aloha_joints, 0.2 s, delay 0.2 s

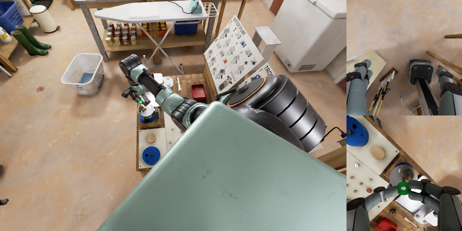R joints 28 14 72 12 -100 -6, 561 -341 1007, 0 0 -100, 100 4 0, 18, tips 0 -20 129, 12 14 131, -12 14 131. L joints 30 15 84 14 -114 88, 553 337 1085, 0 0 -100, 0 -100 0, 126, tips 0 75 145, 12 -74 147, -12 -74 147. Torso joints 926. Base. Head -50 57. Camera 101 -53 1674, 35 -42 -84, -76 -64 0
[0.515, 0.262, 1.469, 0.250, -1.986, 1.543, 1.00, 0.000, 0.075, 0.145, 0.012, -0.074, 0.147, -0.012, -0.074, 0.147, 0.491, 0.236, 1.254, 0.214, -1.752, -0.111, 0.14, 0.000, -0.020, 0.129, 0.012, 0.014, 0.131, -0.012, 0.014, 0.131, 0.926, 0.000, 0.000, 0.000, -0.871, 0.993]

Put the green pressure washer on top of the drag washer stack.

[0.514, 0.263, 1.470, 0.251, -1.987, 1.544, 1.00, 0.000, 0.075, 0.145, 0.012, -0.074, 0.147, -0.012, -0.074, 0.147, 0.539, 0.220, 1.169, 0.191, -1.709, -0.124, 0.02, 0.000, -0.017, 0.128, 0.012, 0.012, 0.130, -0.012, 0.012, 0.130, 0.926, 0.000, 0.000, 0.000, -0.871, 0.993]
